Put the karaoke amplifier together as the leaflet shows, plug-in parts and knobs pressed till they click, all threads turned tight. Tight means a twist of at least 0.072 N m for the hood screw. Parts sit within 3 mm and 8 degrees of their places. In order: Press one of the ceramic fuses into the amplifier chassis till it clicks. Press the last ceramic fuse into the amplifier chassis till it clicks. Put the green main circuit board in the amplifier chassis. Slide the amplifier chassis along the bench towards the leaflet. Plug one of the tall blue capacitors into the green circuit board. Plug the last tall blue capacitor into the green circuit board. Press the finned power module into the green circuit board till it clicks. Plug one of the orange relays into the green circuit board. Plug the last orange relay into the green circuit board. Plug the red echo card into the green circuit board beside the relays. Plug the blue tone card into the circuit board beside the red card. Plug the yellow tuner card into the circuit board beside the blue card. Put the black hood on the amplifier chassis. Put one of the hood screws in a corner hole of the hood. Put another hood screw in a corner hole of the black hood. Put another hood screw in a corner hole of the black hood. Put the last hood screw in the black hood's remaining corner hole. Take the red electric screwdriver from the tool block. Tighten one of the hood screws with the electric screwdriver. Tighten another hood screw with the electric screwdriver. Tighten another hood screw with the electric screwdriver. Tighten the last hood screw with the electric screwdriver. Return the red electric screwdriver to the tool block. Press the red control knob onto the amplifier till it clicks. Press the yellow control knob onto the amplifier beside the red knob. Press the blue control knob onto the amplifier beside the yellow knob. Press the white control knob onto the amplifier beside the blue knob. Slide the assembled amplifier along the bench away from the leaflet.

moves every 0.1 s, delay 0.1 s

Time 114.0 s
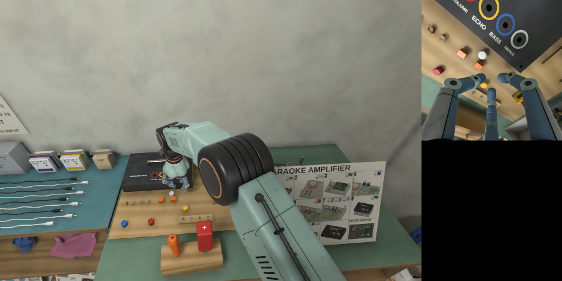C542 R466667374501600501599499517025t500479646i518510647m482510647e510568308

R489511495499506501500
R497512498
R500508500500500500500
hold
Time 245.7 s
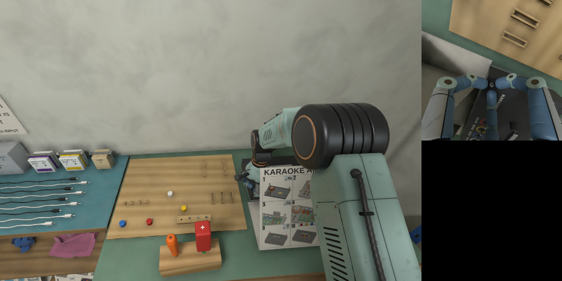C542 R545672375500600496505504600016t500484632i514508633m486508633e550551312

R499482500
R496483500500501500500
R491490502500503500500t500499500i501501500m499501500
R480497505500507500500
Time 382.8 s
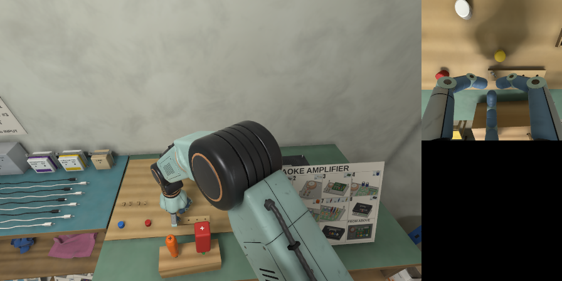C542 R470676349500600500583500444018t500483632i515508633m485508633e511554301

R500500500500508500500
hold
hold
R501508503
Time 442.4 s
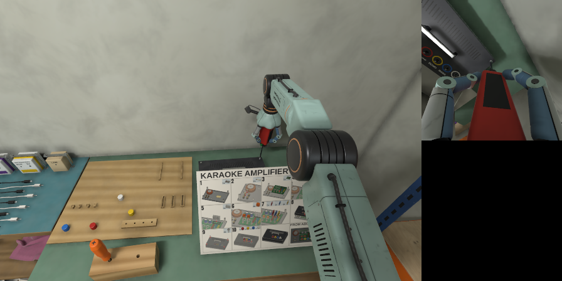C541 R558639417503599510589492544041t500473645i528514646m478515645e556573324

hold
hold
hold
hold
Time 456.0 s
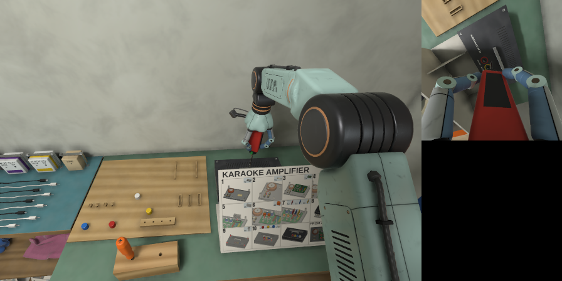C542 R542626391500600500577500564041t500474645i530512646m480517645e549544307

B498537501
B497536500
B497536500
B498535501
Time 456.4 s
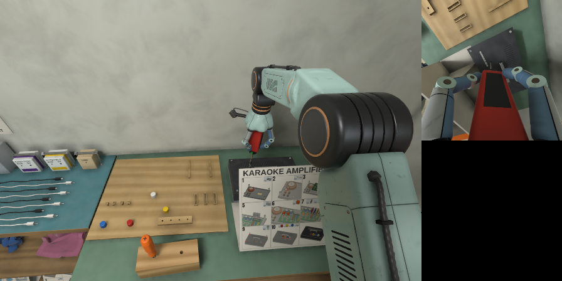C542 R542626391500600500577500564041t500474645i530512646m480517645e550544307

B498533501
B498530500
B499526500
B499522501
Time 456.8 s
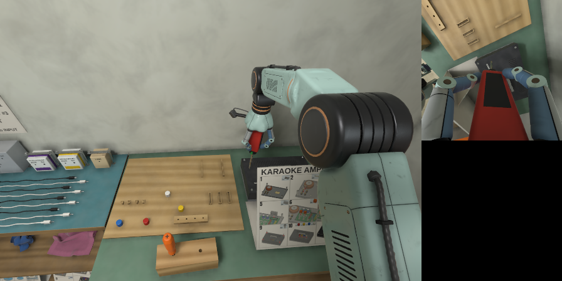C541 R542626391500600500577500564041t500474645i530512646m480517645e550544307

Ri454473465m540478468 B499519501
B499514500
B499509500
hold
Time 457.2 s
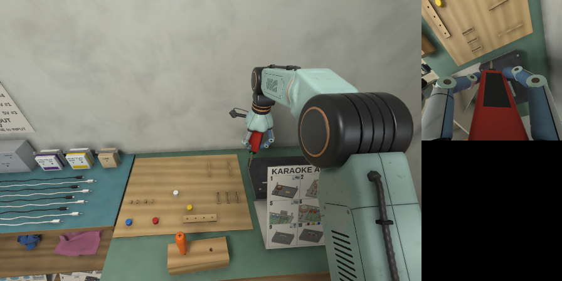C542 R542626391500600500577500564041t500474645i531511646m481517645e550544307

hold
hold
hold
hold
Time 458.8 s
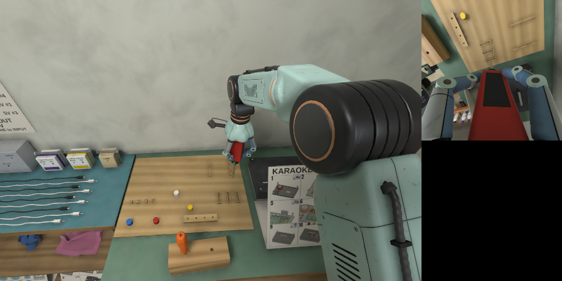C542 R521627376500600500569499572041t500474645i531511646m481517645e542535297

R481500473500494500500
R481500471499493500500
R482501471499493500500
R485501472500494501500
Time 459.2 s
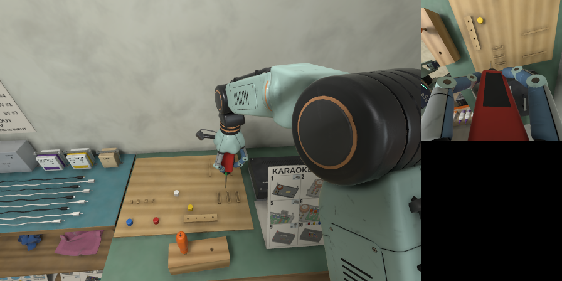C542 R514628365501600500562500578041t500474645i531511646m481517645e540529290

R487501472500494501500i452476464
R489501474499494500500
R491500478499494500500
R493500481500495500500
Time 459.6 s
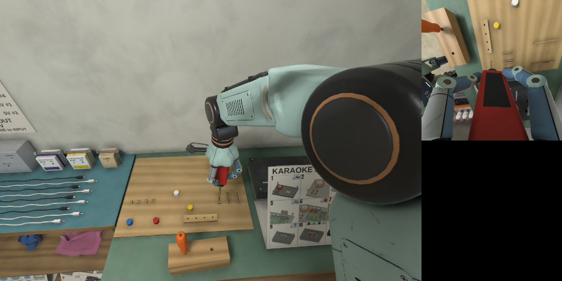C542 R509629354500600500555500584041t500474645i531512646m481517645e539525283

R495500477500495500500
R494501469500493500500
R493503457501490500500
R491505448501489500500
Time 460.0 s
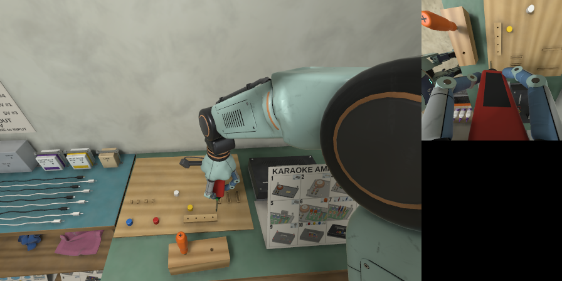C542 R506630337500600502543498590041t500474645i531512646m481517645e540520274

R491507447500489499500
R492509453500489499500
R494511467500492500500
R497510479500495500500
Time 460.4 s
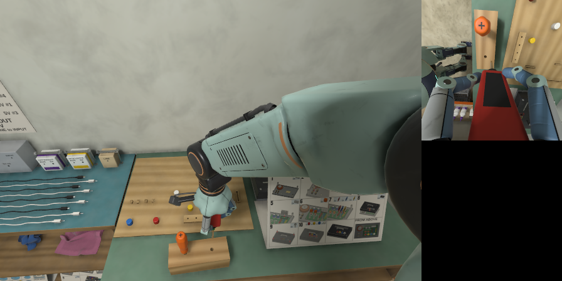C541 R503634320501600503531497595041t500474645i531512646m481517645e541516265

R499506491
Rm537476468
R500499500
hold
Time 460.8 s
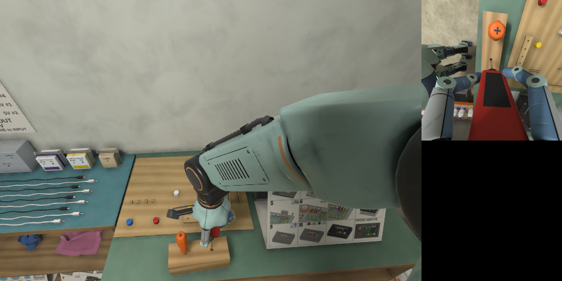C542 R502636318501600503529497596041t500474645i531512646m481517645e541515264

R500500500
R500503500499500500500
R500506499499500501500
R499507500
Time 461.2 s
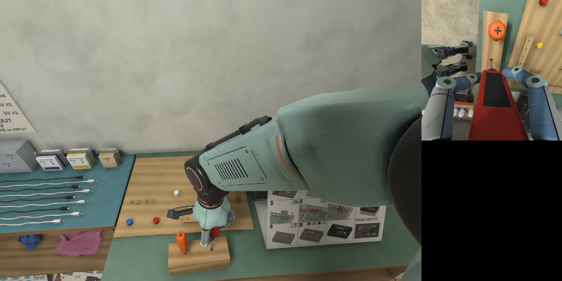C542 R502638317501600502530498596041t500474645i531512646m481517645e541516265

R500507500
R500507500
R500507499
hold
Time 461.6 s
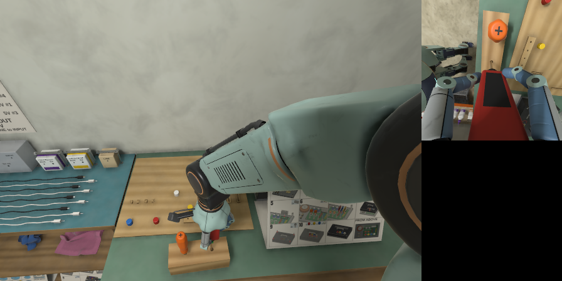C542 R502641317501600502530498596041t500474645i531512646m480517645e539517267

R500500500
hold
hold
R500509500
R500519500
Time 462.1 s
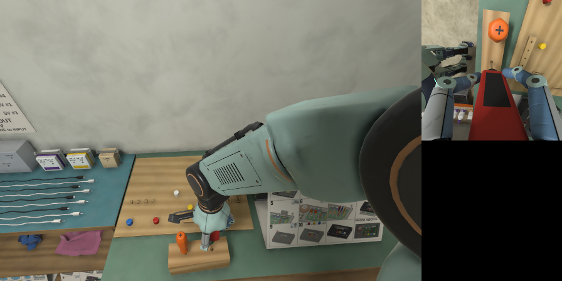C541 R502644318501600502529498596041t500474645i531512646m481517645e538517269

R499525500
R499524499
R500519499
R500513499
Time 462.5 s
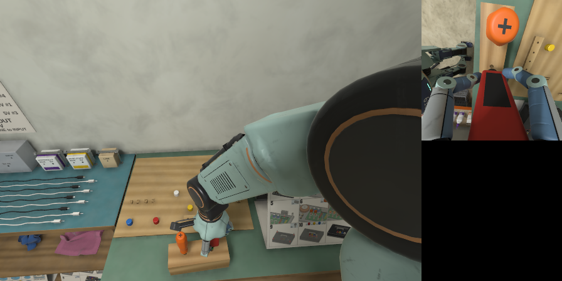C542 R502653318501600502530498596041t500474645i531512646m480517645e534521275

R500506499
hold
hold
hold
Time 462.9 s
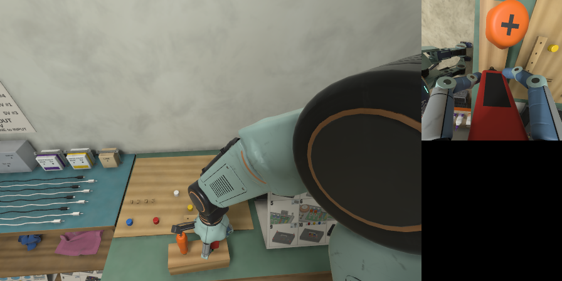C542 R502655317501600502530497595041t500474645i531512646m480517645e534522276

hold
Rt500532482i454476467m537478471
R499500500t500516493i475486489m520488489
Rt500499500i500500501m500500501
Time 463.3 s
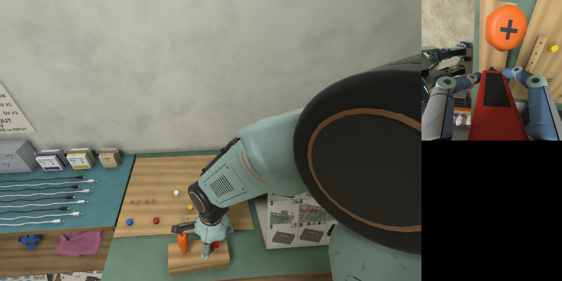C542 R502655318501600502530497595041t500473645i531512646m480517645e533522276

Rt500498500i502501500m498501500
Rt500496500i503502500m497502500
Rt500491500i505505499m490504499
Rt500489501i504506499m488504500
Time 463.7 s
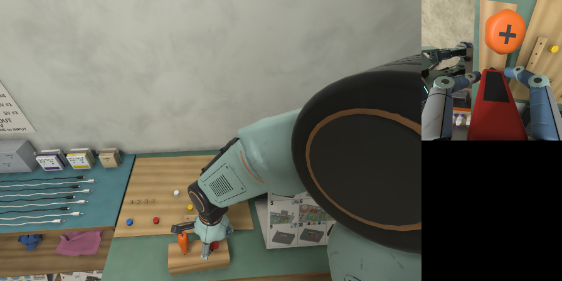C542 R502655318500600502530498596051t500468645i535515647m476519645e533522276

Rt500493501i501505500m490502501
Rt500497501i499502500m495500501
Rm498499501
R500499501499500500500i499500500
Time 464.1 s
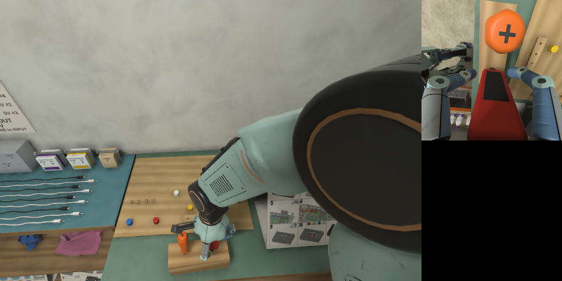C542 R502655318500600502530498596064t500460646i536519646m466521646e533522276

R499499502498500500500
R499499503
R499499502499500500500
hold
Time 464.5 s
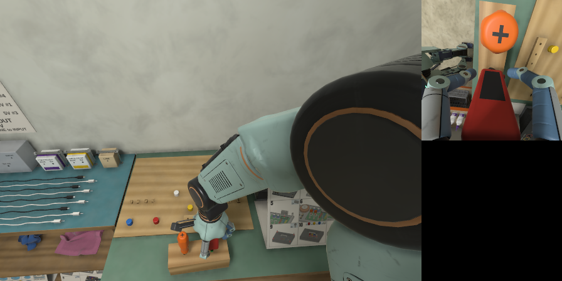C542 R502655318500600500530500596064t500460646i535520646m466520647e533522277

hold
R500498501
R500490501
R500480500
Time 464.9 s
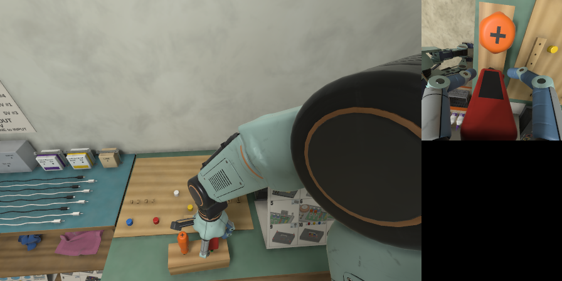C542 R502653319500600500530500596064t500460646i535520646m466520647e534522275

R500474499
R500470500
R500469500
R500469500
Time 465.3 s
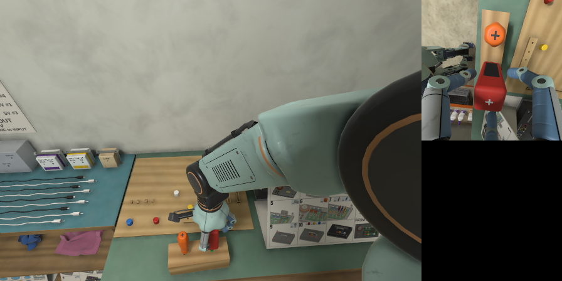C542 R502638318500600500530500596064t500460646i535520646m466520647e539517268

R500470500
R500471501
R500474501
R500481500
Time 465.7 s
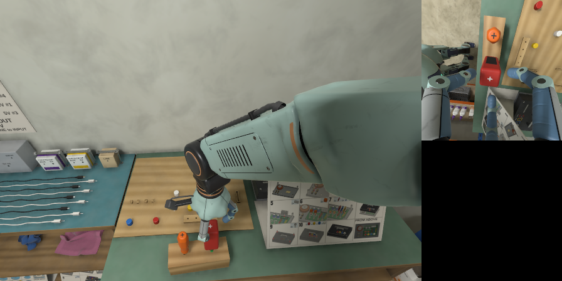C541 R502627319500600500529500596064t500460646i535520646m466520647e544514261

R500489500
hold
hold
hold
hold
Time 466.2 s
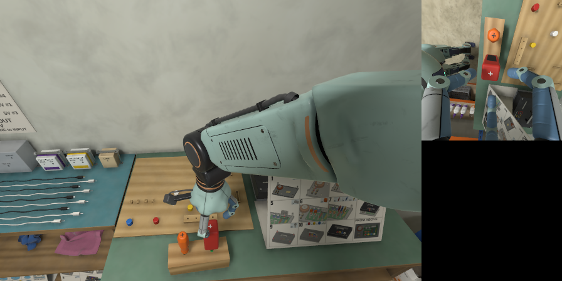C542 R502624319500600500529500596064t500460646i535520646m466520647e544514260

Rt500499500i499501500
Rt500493502i504503502m495503502
Rt500480504i516510503m483509503
Rt500470503i528516502m471516502
Rt500467498i530517498m470517498
Ri521512497m479512497
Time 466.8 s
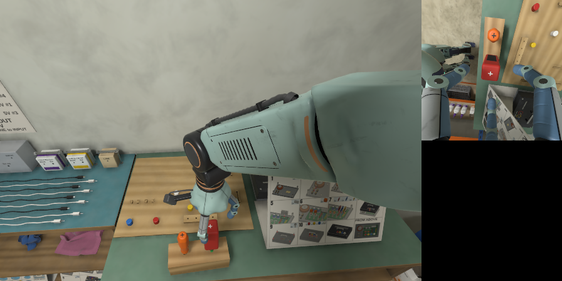C542 R502625319500600500529500596113t500435650i556532650m444532650e544514260

Rt500488497m490506497
hold
hold
hold
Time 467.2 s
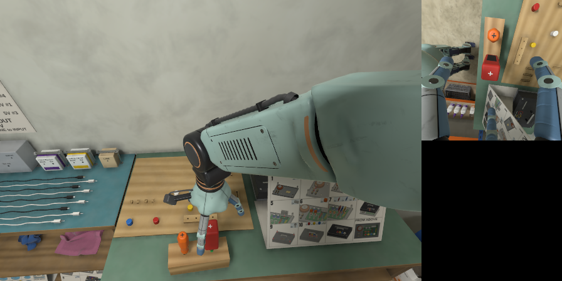C542 R502625318500600500529500596142t500418647i571541647m429541647e544514260

R500494500t500506500i495497500m505497500
R500488500t500513500i490494500m510494500
R500486500i490495500m510494500
R499487501t500509499i491495499m509495499
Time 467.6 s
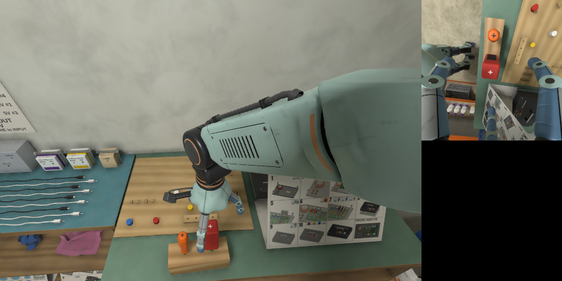C542 R502621318500600500529500596130t500427647i563536647m437536647e546513258

R496493503t500506499i491495499m509495499
R493500504t500505500i491495500m509495500
R489506506t500505500i490494500m510494500
R485509509t500507500i489494500m511494500
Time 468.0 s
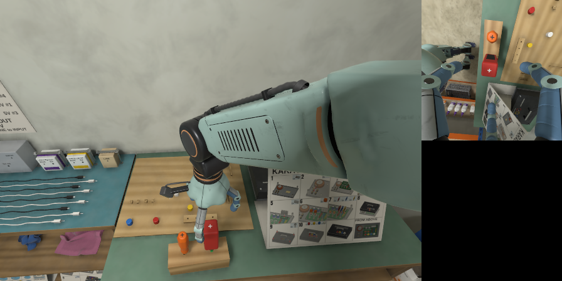C542 R500619320500600500530500596108t500435646i552530647m448530647e544514260

R480512512t500508500i490494500m510494500
R476514514500499501500t500509500i490494499m510494498
R473517515t500508500i490494494m510494494
R472518516t500508500i490494491m510494491
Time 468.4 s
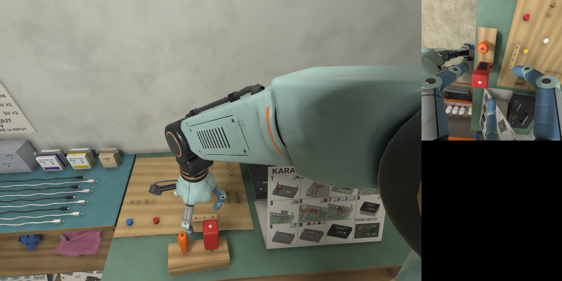C542 R490625325500600499529501596081t500445646i540523646m460523645e536518269

R471520517501499500500t500508500i489493487m512493488
R471520517t500512495i490494491m510494492
R471521516t500512491i490494495m509495495
R472522516500499501500t500512489i492495499m508496499
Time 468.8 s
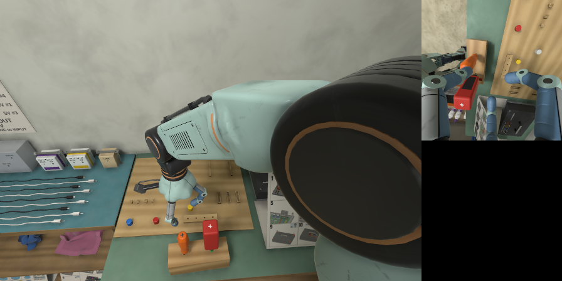C542 R477633332501600500528500596052t500458644i526515633m474515634e525526279

R473523516t500512491i495497500
R473524516t500509495i497498500m503498500
R474524515t500507498
R475525514t500505499i499500500
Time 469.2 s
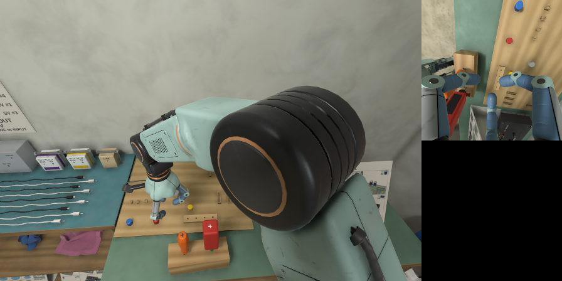C542 R465644339500600499527501596033t500472633i520511633m480511633e515537287

R476527513501499500500t500505500
R477529513t500500499i496498498m504498498
R478531512t500502500i499500500m501500500
R481532511i501500500
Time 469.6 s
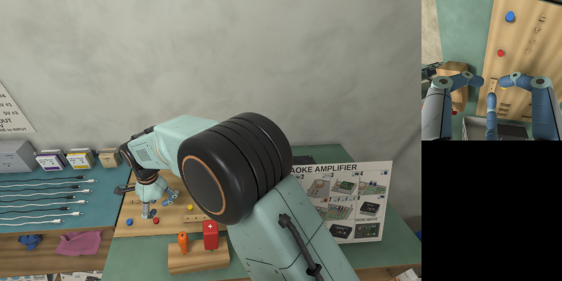C542 R455656345501600499526500596027t500476633i518510632m482510632e506550294

R486531508500499501500i502501501
R489530506
R493527504m499500500
R497522502
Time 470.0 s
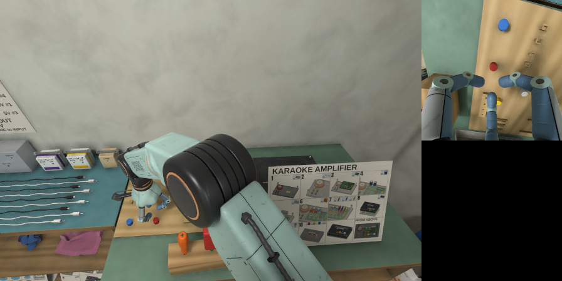C542 R449670348500600499526501597028t500478633i519511633m482511633e501561298

R500516500
R501512500
R500506500
hold
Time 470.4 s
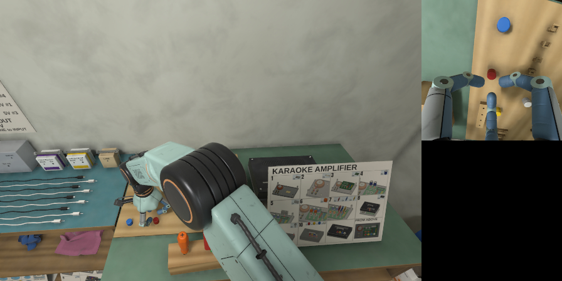C542 R449676349500600499526501597028t500478633i519511633m481511633e500564299

hold
hold
R501507500
R502513500
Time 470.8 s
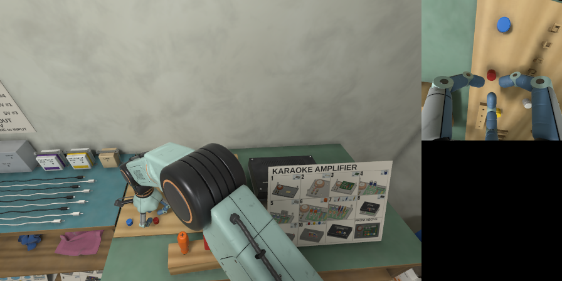C541 R449677349500600499526501597028t500478633i519511633m481511633e499565299

R502516500
R501515500
R500513500
R500509500
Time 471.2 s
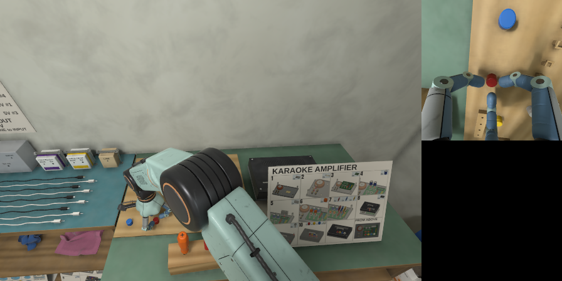C542 R449684348500600499526501597028t500478633i519511633m481511633e499568301

R500505500
hold
hold
Rt500505500i495498500m505497500
hold
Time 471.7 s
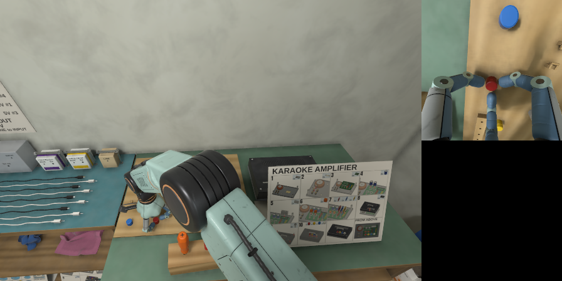C542 R449685348500600499526501597028t500478633i519511633m481511633e498569301

Rt500505500i495497500
Rt500504500i496497500m505497500
Rt500504500i496497500m505497500
Rt500500499i498499499m502499499
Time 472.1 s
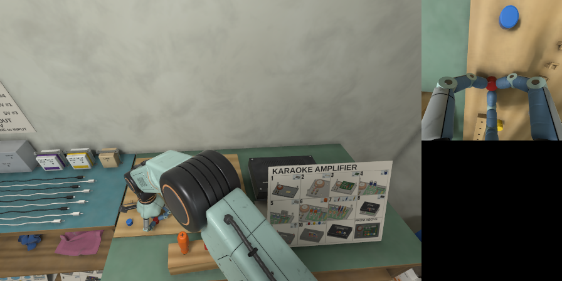C542 R449685348500600499526501597016t500484633i514508633m486508633e498569301

Rt500502497i495497496m505497496
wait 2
Rt500503498
Rt500504498i494497496m505498496
Rm506497496
Rt500505497i493496495m507497495
R500498500
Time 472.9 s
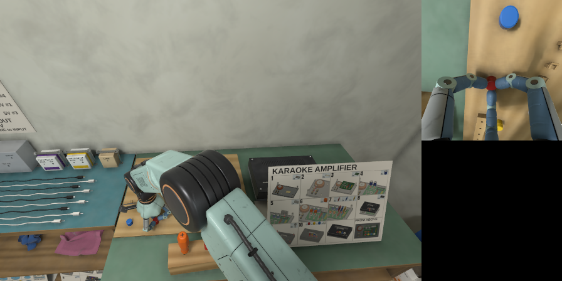C542 R449685348500600499526501597015t500483632i513508633m487507633e498569301

R500490500
R501481501m507496495
R506477504
R514477509
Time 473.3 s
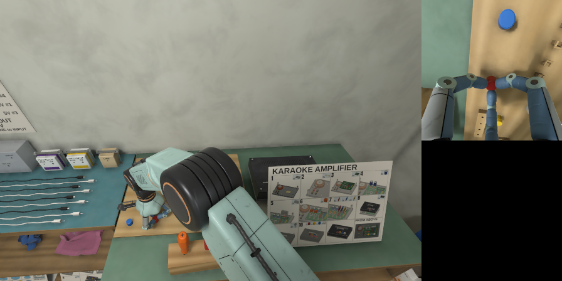C542 R450680349500600500526500597015t500483632i514508633m487507632e500564300

R527478518
R540480526
R548484529
R552487530
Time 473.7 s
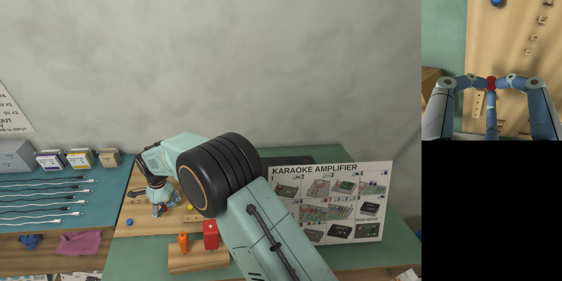C542 R463670358500600500526500597015t500483632i513508633m487507632e510558303

R554489529501499499500
R556491527
R558492525i492495494
R558494523500499500500t500506497
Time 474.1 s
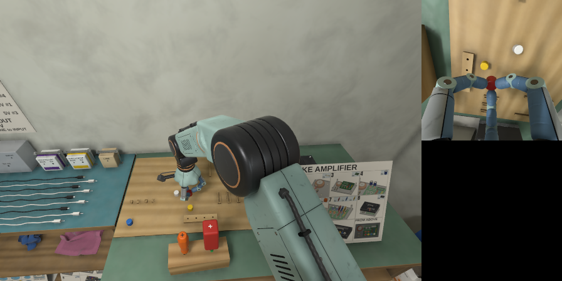C542 R487666370500600500525500597015t500483632i513508633m487507632e523554307

R559495522i491494493m508495494
R560496520t500505497i493495494m507496495
R559497517
R560497515500499499500
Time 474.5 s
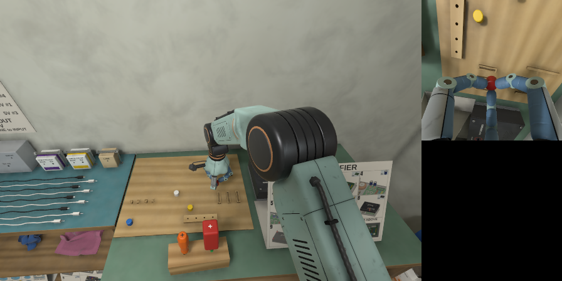C542 R514664380500600500524500597015t500483633i514507633m487507632e537552311

R561498512
R562498510
R562499508
R562500507
